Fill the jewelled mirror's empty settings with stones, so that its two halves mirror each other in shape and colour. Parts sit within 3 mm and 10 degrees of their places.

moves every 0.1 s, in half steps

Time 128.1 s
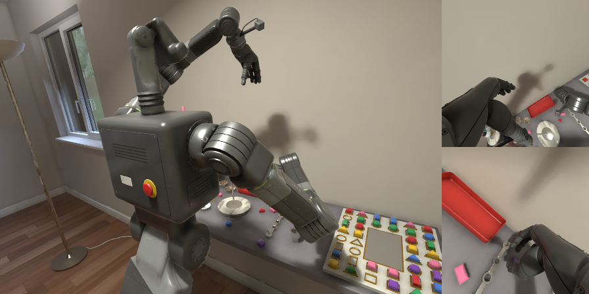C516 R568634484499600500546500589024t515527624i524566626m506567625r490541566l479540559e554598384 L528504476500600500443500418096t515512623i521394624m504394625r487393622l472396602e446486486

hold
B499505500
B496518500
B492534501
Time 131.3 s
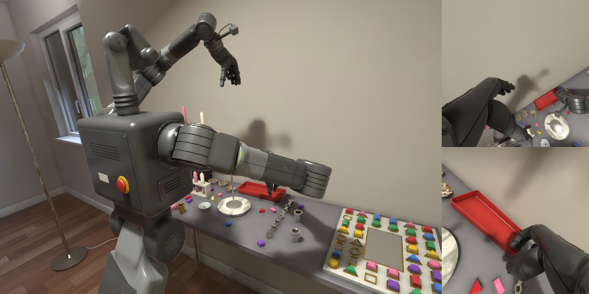C516 R546632491500600500547500589035t515522624i524572626m507572625r490541566l479540559e554570394 L508504485500600500443500418096t515512623i521394624m504394625r487393622l472396602e426486495

R440472463
R418472449500504500500
R399478441500504500500
R392482444500506500500
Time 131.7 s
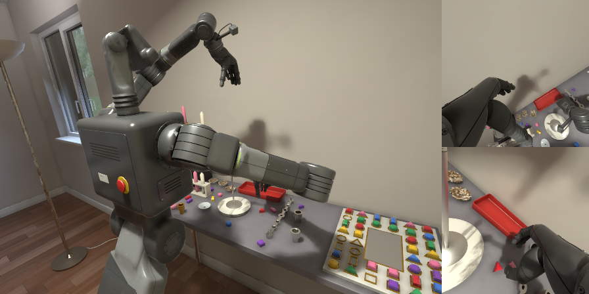C516 R531628481500600501549499587047t515516624i524578626m507578625r490541566l479540559e555571389 L507504484500600500443500418096t515512623i521394624m504394625r487393622l472396602e426486494

R386484449e487522510
R380484457497504500500
R378488466497504500500
R378490479500506500500
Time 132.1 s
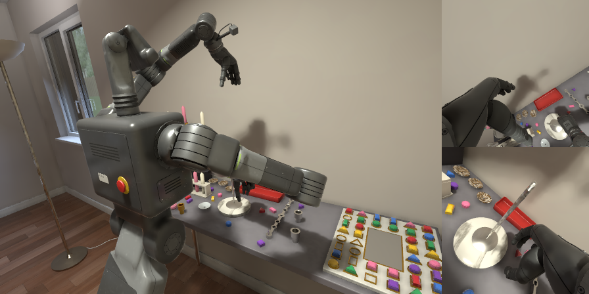C516 R511626474500600500551500586047t515515624i524578626m507578625r490541566l479540559e552577393 L508504485500600500443500418096t515512623i521394624m504394625r487393622l472396602e426486494

R376494489500504500500
R373498499500504500500e435546586
R376502515
R376506525498504499500
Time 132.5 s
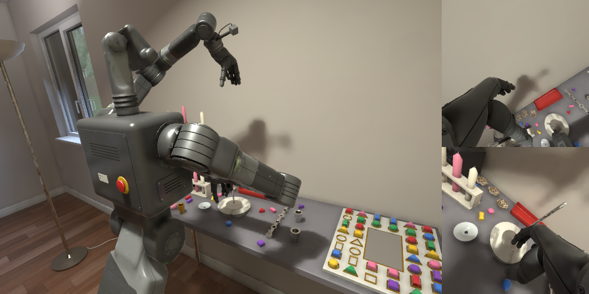C516 R485626474500600501554499584047t515515624i524578626m507578625r490541566l479540559e540586409 L508504485500600500443500418096t515512623i521394624m504394625r487393622l472396602e426486494

R384510538
R387514550500504500500e400526583
R396520562e402514577
R404524571500502500500e405506569
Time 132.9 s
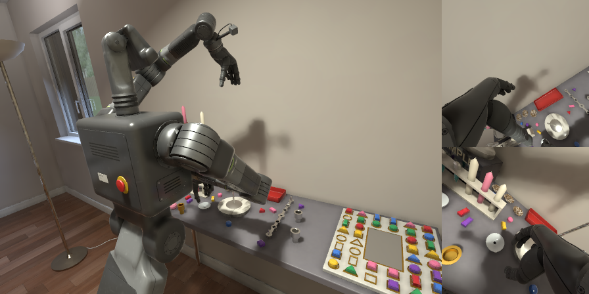C516 R466628483500600500556500583047t515515624i524578626m507578625r490541566l479540559e521592425 L507504485500600500443500418096t515512623i521394624m504394625r487393622l472396602e426486494

R413530582500502500500e406502562
R423532589e403504549
R435536593502502501500
R440540593
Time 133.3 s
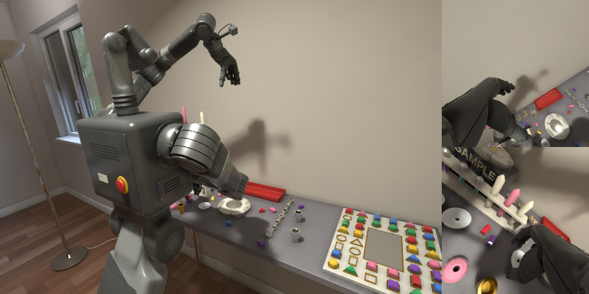C516 R449636502500600499557500582047t515515624i524578626m507578625r490541566l479540559e502592435 L507504485500600500443500418096t515512623i521394624m504394625r487393622l472396602e426486494

R455540579
R470536560e445482526
R486524535e471484518
Re490490510
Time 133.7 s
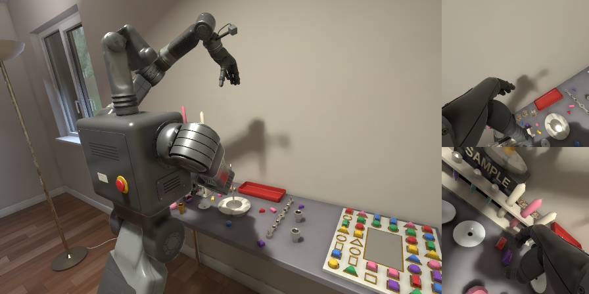C516 R443642513500600499557500582047t515515624i524578626m507578625r490541566l479540559e490589441 L507504485500600500443500418096t515512623i521394624m504394625r487393622l472396602e426486494

hold
hold
hold
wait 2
R502498497
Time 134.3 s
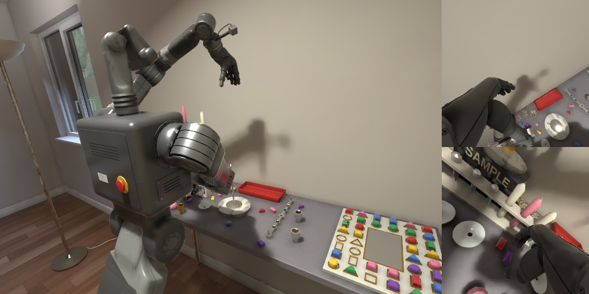C516 R443642513500600500557500582047t515515624i524578626m507578625r490541566l479540559e490589441 L507504485500600500443500418096t515512623i521394624m504394625r487393622l472396602e426486495

hold
hold
R501498498
hold
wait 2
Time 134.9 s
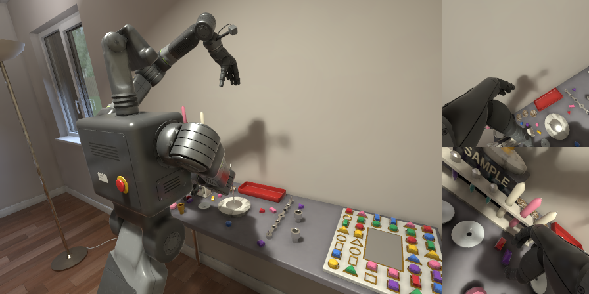C516 R444642513500600500557500582047t515515624i524578626m507578625r490541566l479540559e490589441 L507504485500600500443500418096t515512623i521394624m504394625r487393622l472396602e426486495

Re505484514
Re512472521
R498502499t500505500i500495500m500496500
R497514498500502500500m500495500
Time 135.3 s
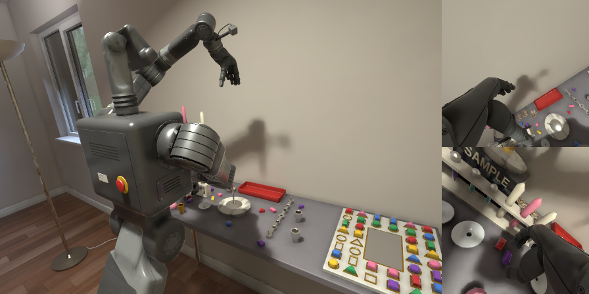C516 R444643513500600500557500582043t515518624i524575626m507576625r490541566l479540559e492586443 L507504485500600500443500418096t515512623i521394624m504394625r487393622l472396602e426486494

R495524496t500505500i500494500m500495500
R495524496t500504500i500494500m500495500
R497516498t500503500i500494500m500495500e495498504
Rt500503500i500494500m500495500
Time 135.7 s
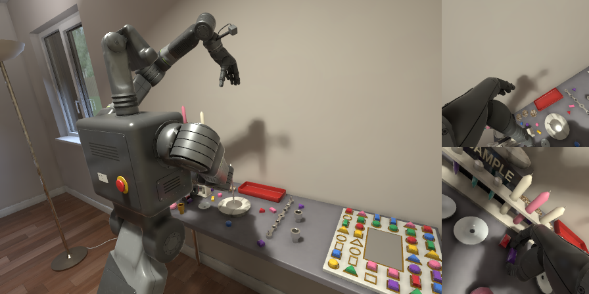C516 R443647513500600500558500582031t515522624i524568626m506569625r490541566l479540559e490587443 L507504485500600500443500418096t515512623i521394624m504394625r487393622l472396602e426486494

R501500498t500503500i500494500m500495500
Rt500499500i500496500m500495500
Rt500502500i499498499m500499500
Rt501508499i499496499m500498499r500500498
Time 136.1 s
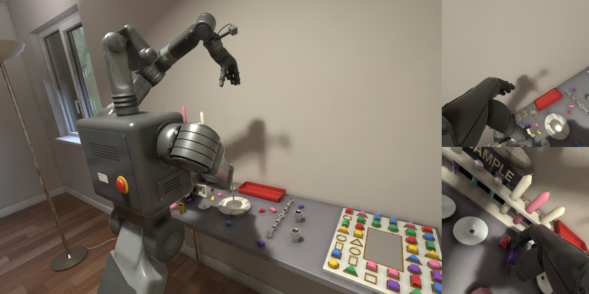C516 R443647513500600500558500582030t515521624i524565626m507567625r490541566l479540559e490586443 L507504485500600500443500418096t515512623i521394624m504394625r487393622l472396602e426486494

Rt502515497i499495498m500497498r500500497l500500497
Rt502516496i499493498m499495498
R502492497t501516497i499491498m499493498r500500497
R506474495r500500497l501501498e509506494
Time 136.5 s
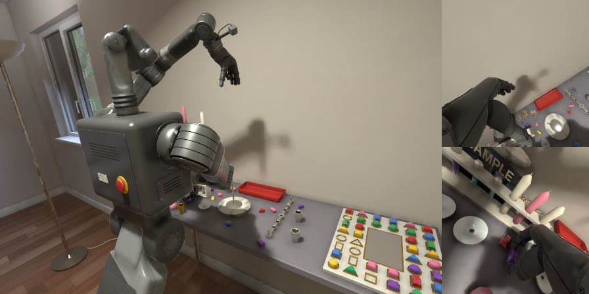C516 R443647513500600500558500582027t515524624i524565626m506567625r490540563l479540556e490586443 L507504485500600500443500418096t515512623i521394624m504394625r487393622l472396602e426486494

R519458484500498500500t501514497r500500497l501501498e528510486
R543454462500496500500r500500497l500501498
R566460445
R585468431500496500500r500501497l500500498
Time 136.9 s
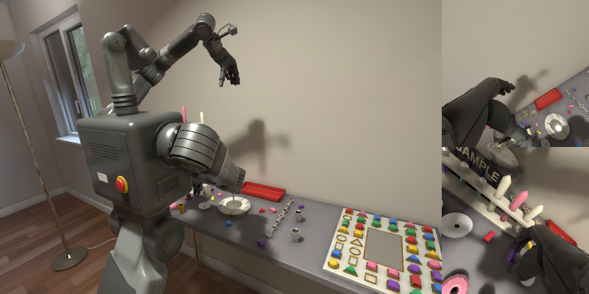C516 R452639506500600500556500583027t515523624i524565626m506566625r490541559l479541554e500588439 L507504485500600500443500418096t515512623i521394624m504394625r487393622l472396602e426486495

R591476429498494499500e609500452
R597480425498494499500r500501498l500501498e609494445
R597484428e604490438
R597486428500496500500r499501499l500501499e601488429
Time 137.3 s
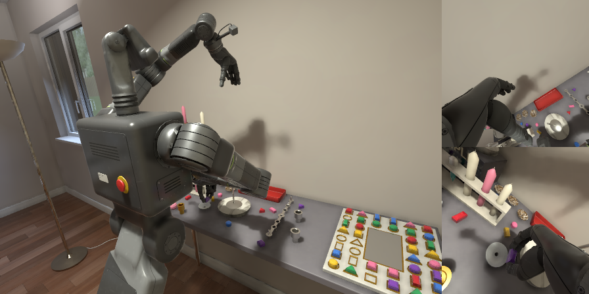C516 R471636492500600500554500584027t515523624i524565626m506566625r490542557l478542552e521588428 L507504485500600500443500418096t515512623i521394624m504394625r487393622l472396602e426486495

R595488431500496500500e595482424
R596490432498496499500e590478417
R596490432e583472413
R598492433500498500500e579468405
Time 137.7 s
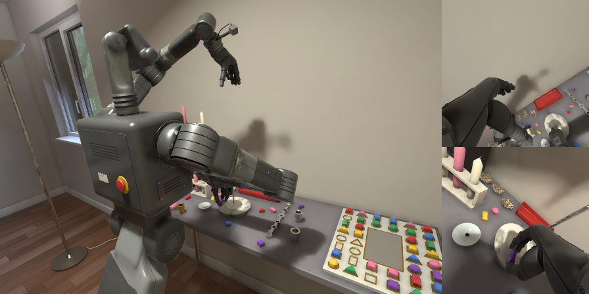C516 R490634478500600500552500586027t515523624i524565626m506566625r490542557l478542551e539584413 L507504485500600500443500418096t515512623i521394624m504394625r487393622l472396602e426486495

R598492433500498500500e574462398
R597494435e564458395
R599492435e557450390
R599494435e547446388
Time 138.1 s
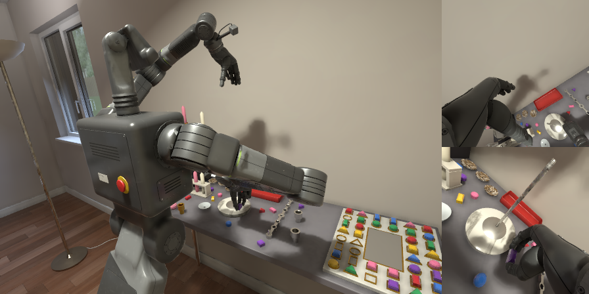C516 R509633466500600500551500586027t515523624i524565626m506566625r490542557l478542551e552576392 L508504485500600500443500418096t515512623i521394624m504394625r487393622l472396602e426486494

R597494435e538444386
R594496435e527444388
R597496435e519440389
R598496436e509436394
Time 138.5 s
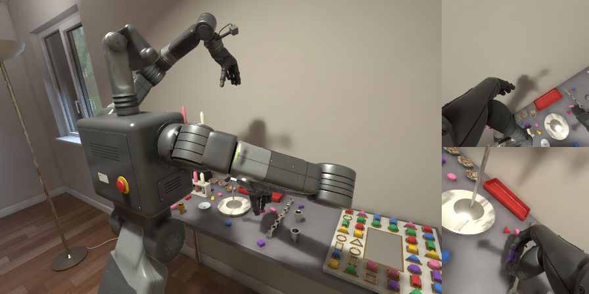C516 R528632453500600500551500586027t515523624i524565626m506566625r490542557l478542551e558565370 L508504485500600500443500418096t515512623i521394624m504394625r487393622l472396602e426486495

R599496435
R599498435500502500500
R597500435
R599498435500504500500
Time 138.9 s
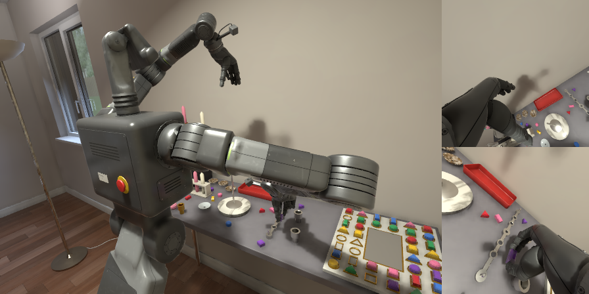C516 R548632440500600500552500586027t515523624i524565626m506566625r490542557l478542551e557553352 L508504485500600500443500418096t515512623i521394624m504394625r487393622l472396602e426486495

R598500433
R597500435500504500500
R597502435498506499500
R597504435
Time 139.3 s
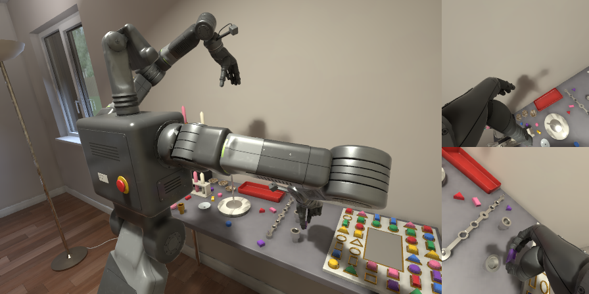C516 R565633429500600500554500584027t515523624i524565626m506566625r490542557l478542551e554545340 L507504484500600500443500418096t515512623i521394624m504394625r487393622l472396602e426486495

R595508434500506500500
R592510434501506498500
R585514441501506498500
R565520454498506499500
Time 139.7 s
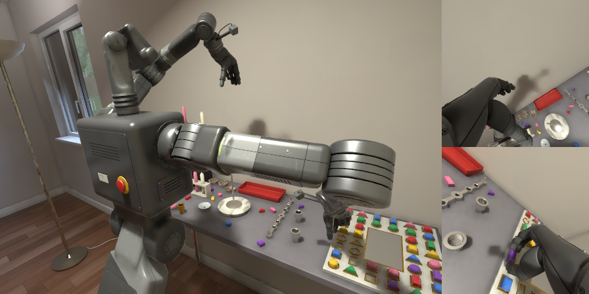C516 R585636415500600500557500582027t515523624i524565626m506566625r490542557l478542551e551541336 L507504484500600500443500418096t515512623i521394624m504394625r487393622l472396602e426486495

R544520468
R519512484
R505502496
R497498500501500498500
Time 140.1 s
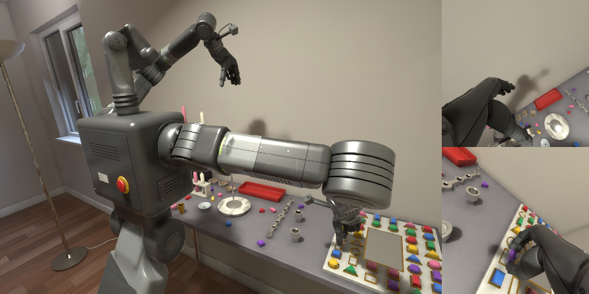C516 R589638412500600500558500581027t515523624i524565626m506566625r490542557l478542551e551542336 L508504485500600500443500418096t515512623i521394624m504394625r487393622l472396602e426486495

hold
R497498500
hold
Rt500515496m500494498r500501499
R496498502
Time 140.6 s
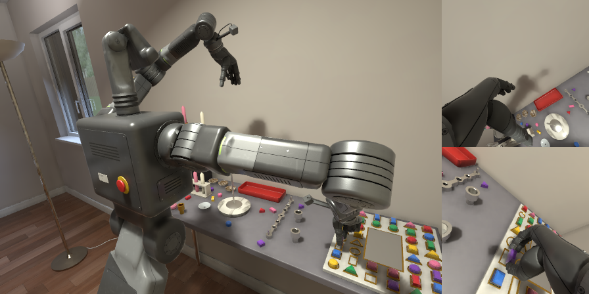C516 R590638412501600500558500581027t514524624i524565626m506566625r490543556l478542551e551542336 L507504485500600500443500418096t515512623i521394624m504394625r487393622l472396602e426486495

R494498505
hold
hold
hold
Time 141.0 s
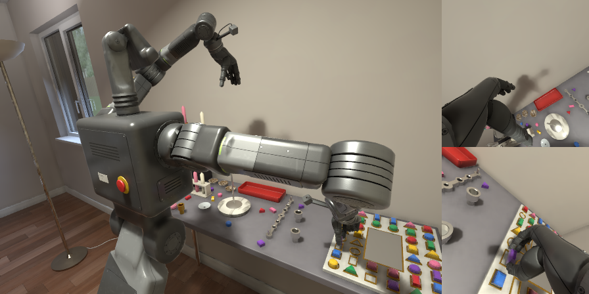C516 R589638413501600500558500581027t513524624i524565626m506566625r490543556l478542551e551542336 L507504485500600500443500418096t515512623i521394624m504394625r487393622l472396602e426486495

R498510503499514502500
R498520506500524503500t503515497
R498524506500522503500
R500520503500510500500
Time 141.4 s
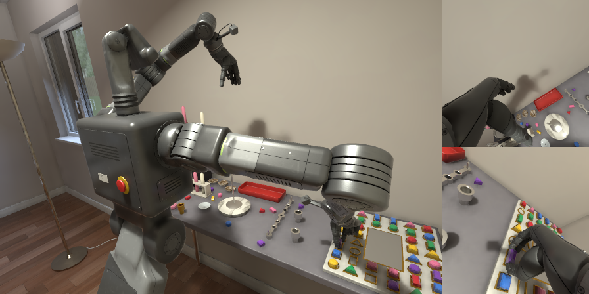C516 R589642414499600500568501574027t514523624i524565626m506566625r490543556l478542551e552544338 L507504485500600500443500418096t515512623i521394624m504394625r487393622l472396602e426486495

hold
hold
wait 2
R497500500t501508499i499496499m500497499
Rt500499500i500499500m500499500
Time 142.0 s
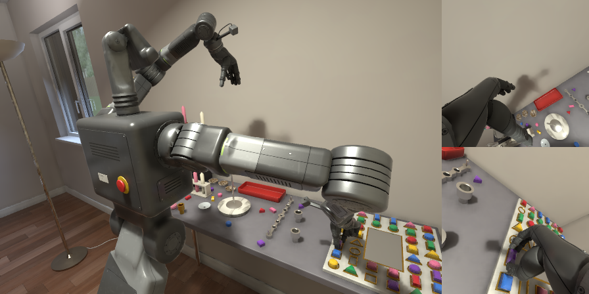C516 R589643414499600500568500574027t514523624i524565626m506566625r490543556l478542551e553545339 L507504485500600500443500418096t515512623i521394624m504394625r487393622l472396602e426486495

Ri500501500m500501500
Rt500499500i500502500m500502500
R497500500t501499500i500503500m500503500
Rt501498500i500503500m500503500
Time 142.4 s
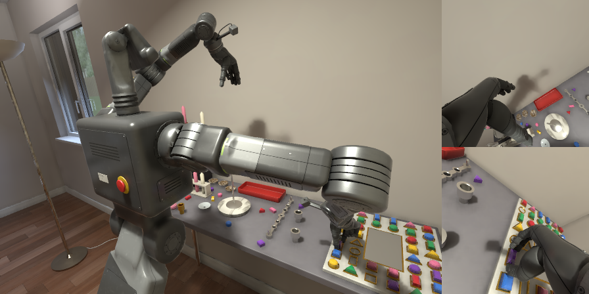C516 R589644414499600500568500574032t513521624i524567626m506569625r490543556l478542551e553545339 L507504485500600500443500418096t515512623i521394624m504394625r487393622l472396602e426486495

Rt501496500i500508500m500506500r500499504l501498502
R497494500t501498500l500499503
R492478501t501500500i500504499m500503500r500497504l501498505
R484460505r500499505l500499504
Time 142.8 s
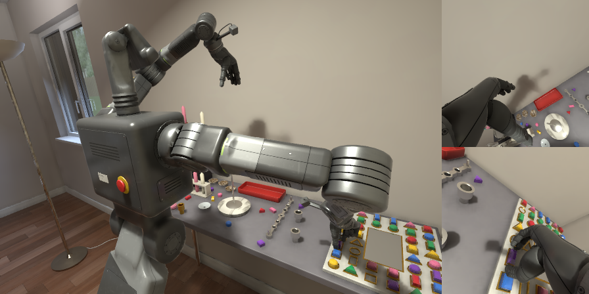C516 R589643414499600500568500574040t515518624i524574626m506574625r490541560l478540554e552544338 L507504485500600500443500418096t515512623i521394624m504394625r487393622l472396602e426486495

R459456514501504498500r500499505
R430462527r500500504l500500502
R405474536500504500500
R396480542499504502500l500500502
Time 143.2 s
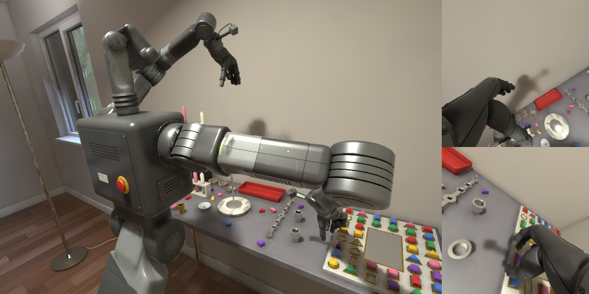C516 R577636418500600500569500572040t515519624i524574625m506574625r490540565l478540558e551542336 L507504484500600500443500418096t515512623i521394624m504394625r487393622l472396602e426486495

R392488547r500500501
R394490548l501500501
R392494551e518536543
R393496552500498500500e520540553
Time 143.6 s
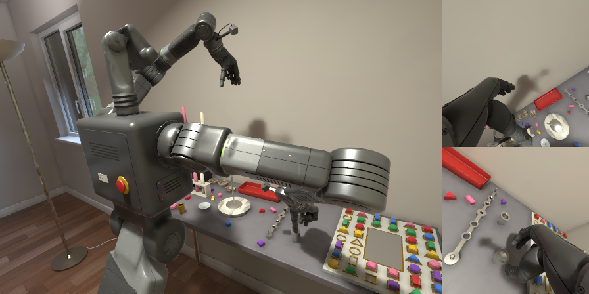C516 R557634427499600500570500571040t515519624i524574625m506574625r490540566l479540559e554547341 L507504485500600500443500418096t515512623i521394624m504394625r487393622l472396602e426486495

R394498555500496500500e521546566
R395502553500494500500
R395504553500492500500
R395506553500490500500
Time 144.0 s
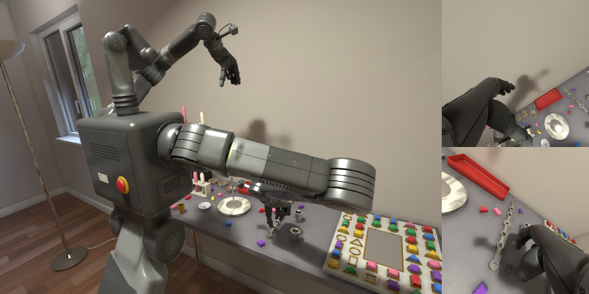C516 R537634437500600500568500574040t515519624i524574625m506574625r490540566l479540559e557558355 L507504485500600500443500418096t515512623i521394624m504394625r487393622l472396602e426486495

R394508555500488500500
R395508553498486499500e493566595
R393510552498484499500e487562598
R394512551500480500500e476560595
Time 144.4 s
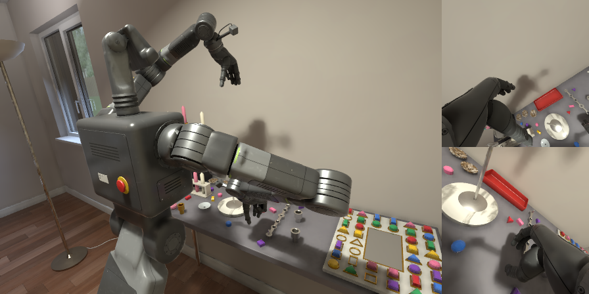C516 R519636446500600500562500578040t515519624i524574625m506574625r490540566l479540559e556571373 L507504485500600500443500418096t515512623i521394624m504394625r487393622l472396602e426486495

R394516548500478500500e469558587
R398520543500478500500e466554582
R416522535500480500500e468542566
R439526524500484500500e475530544
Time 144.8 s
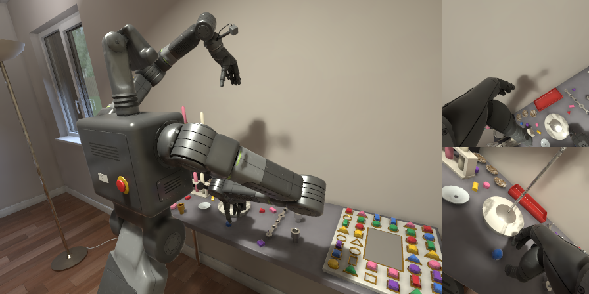C516 R499639456500600500550500586040t515519624i524574625m506574625r490540566l479540559e549581389 L507504485500600500443500418096t515512623i521394624m504394625r487393622l472396602e426486495

R468516513500490500500
hold
hold
R498498499
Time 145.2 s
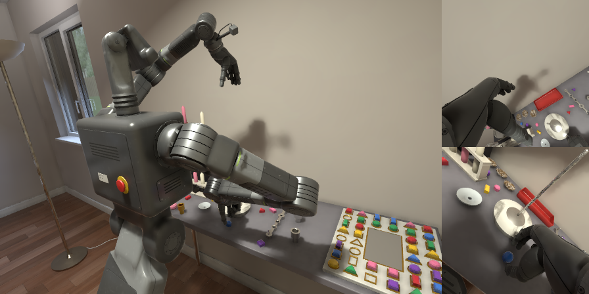C516 R493642458500600499545500589040t515519624i524574625m506574625r490540566l479540559e548583392 L507504485500600500443500418096t515512623i521394624m504394625r487393622l472396602e426486494

hold
hold
R498510499t500503500i500498500m500497500
R498522499502502501500t500505500i500496500m500495500
R498526499t500505500i500496500m500495500
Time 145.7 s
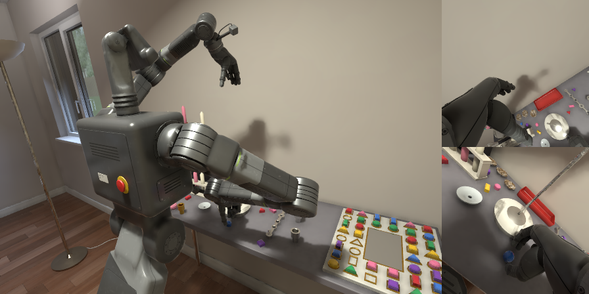C516 R494645458500600500545500589035t515522624i524572625m506572625r490540566l479540559e547584391 L507504485500600500443500418096t515512623i521394624m504394625r487393622l472396602e426486494

R497520500t500505500i500496500m500495500
R497510500t500504500i500496500m500495500
Rt500504500i500496500m500495500
Rt500504500i500496500m500495500
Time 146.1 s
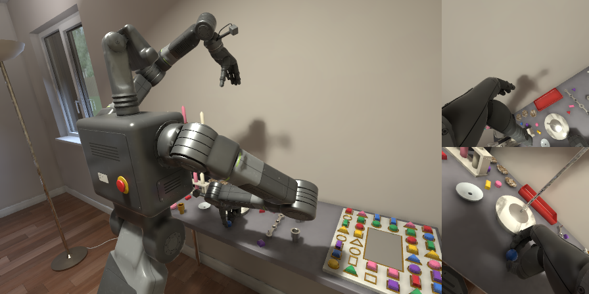C516 R494647458499600500546500589024t515527624i524567625m506565626r490540566l479540559e546585391 L508504485500600500443500418096t515512623i521394624m504394625r487393622l472396602e426486494

Rt500505500i500496500m500495500
Rt500499500i500496501m500499500
Ri500496500
Rt500505499i499499500m500497499
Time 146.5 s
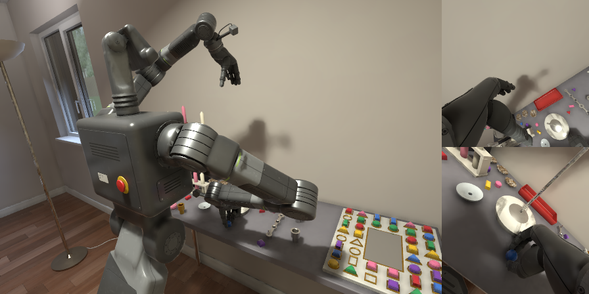C516 R493647458499600500546500589021t515527625i524563626m506563626r490540566l479540559e546585391 L508504485500600500443500418096t515512623i521394624m504394625r487393622l472396602e426486494

R500496500t501513497i499499499m500494498r500500498l500500499
R504478501501502498500t501512497m500495498r500500497l500500497
R516460502501504498500t501511497i500496498m500494497
R546452502500510500500r500500497l501500498
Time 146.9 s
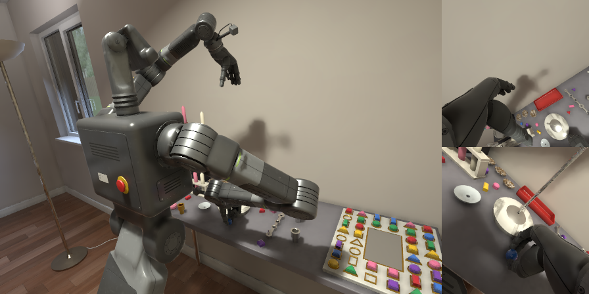C516 R495644458500600501547499588018t516530624i524564625m506563626r490540564l479540557e547584390 L507504485500600500443500418096t515512623i521394624m504394625r487393622l472396602e426486494

R577456501498514499500m500493497r500500497l501501498e537450470
R603464500500518500500t500511497l501501498e539442454
R614470498500520500500i499496499r500500497l500500498e537440448
R621478496500522500500l500500498e529444442
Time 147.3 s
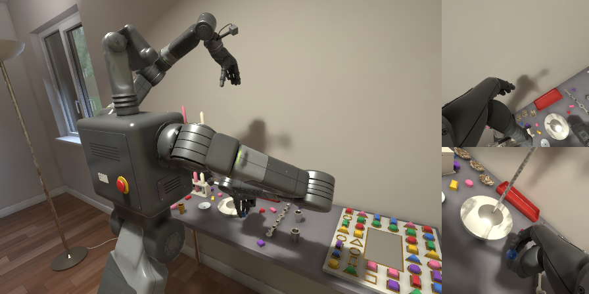C516 R510637458500600501555500584018t516530624i524563625m506563625r490540561l479541555e554574382 L508504485500600500443500418096t515512623i521394624m504394625r487393622l472396602e426486494

R619482495500524500500r500501497l500500498e522450447
R620484493500524500500
R619486492500524500500r500501498l500501498
R620488490500524497500
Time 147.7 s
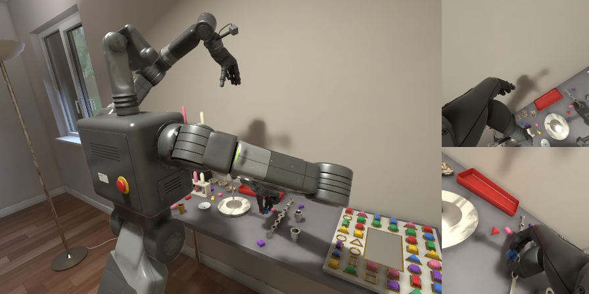C516 R537634457499600500569500573018t516530624i524564625m506563625r490541558l479541552e558565372 L508504485500600500443500418096t515512623i521394624m504394625r487393622l472396602e426486495

R620490490500526497500r500501499
R621490489501526498500t500512497i499495499
R620490487500526500500r499501499e506472479
R621492489500526500500r499501499e506476489
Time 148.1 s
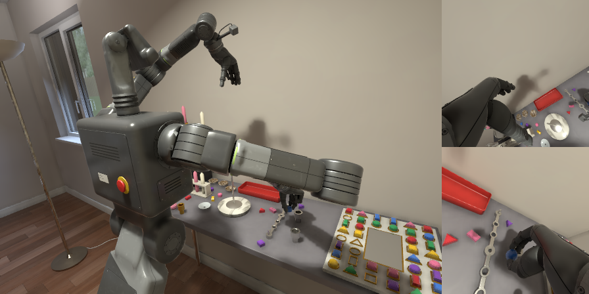C516 R561633455500600500580500560018t516530624i524563625m506563625r490542556l478541551e559560366 L508504485500600500443500418096t515512623i521394624m504394625r487393622l472396602e426486495

R620494490500528500500e504484498
R620496490501528498500e502494501
R618494489501528498500t500513496m499492497r500501500e503494510
R617498491500528497500t500514496i499494498
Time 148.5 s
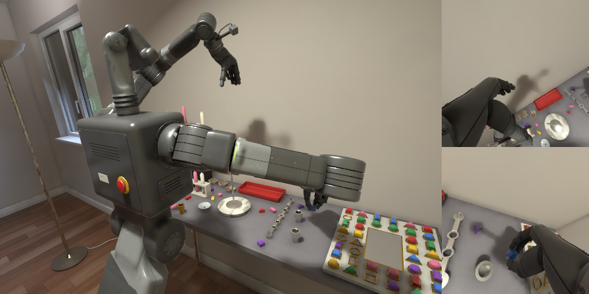C516 R585633453500600501590500544018t515530624i524563625m506563625r490543556l478541551e560557367 L508504485500600500443500418096t515512623i521394624m504394625r487393622l472396602e426486495

R619500492498530499500
R618506493500530500500
R612512491501528498500t501514496
R586522495500524497500
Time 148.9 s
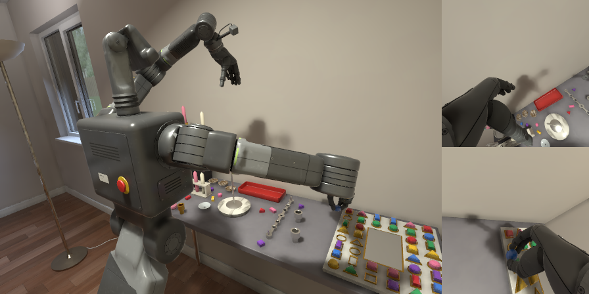C516 R608634451499600500597501525018t515530624i524563625m506563625r490543556l478541551e560559374 L508504485500600500443500418096t515512623i521394624m504394625r487393622l472396602e426486495

R558528496500520497500
R526522499
hold
Rt500510498i499496499m500494498
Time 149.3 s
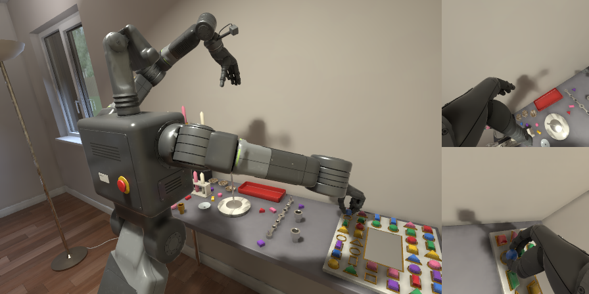C516 R616638451500600500599500516018t515530624i524563625m506563625r490543556l478541551e559562379 L508504485500600500443500418096t515512623i521394624m504394625r487393622l472396602e426486495

hold
hold
hold
R497508500500502500500
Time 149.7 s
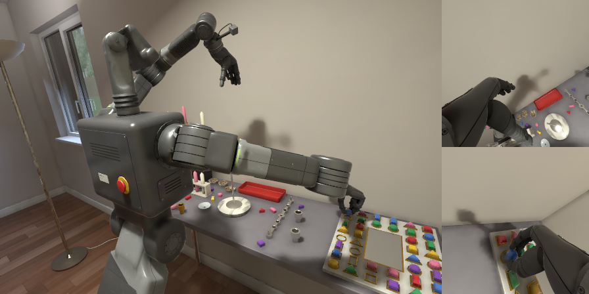C516 R616638451500600500599500517018t515530625i523563625m506563626r490543556l478541551e559562379 L508504485500600500443500418096t515512623i521394624m504394625r487393622l472396602e426486495

R497520500
R497524500500502500500
R497518500
R497510500
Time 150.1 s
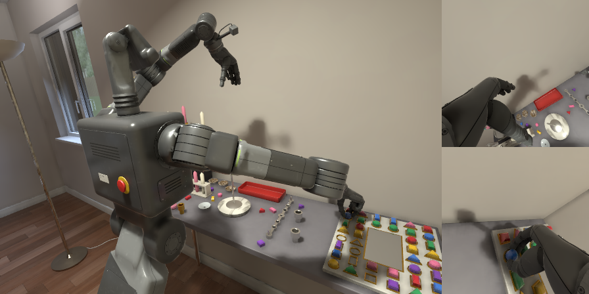C516 R616643451500600500599500515018t515530625i523563625m506563626r490543556l478541551e559564381 L508504485500600500443500418096t515512623i521394624m504394625r487393622l472396602e426486495

hold
hold
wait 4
R497496498
hold
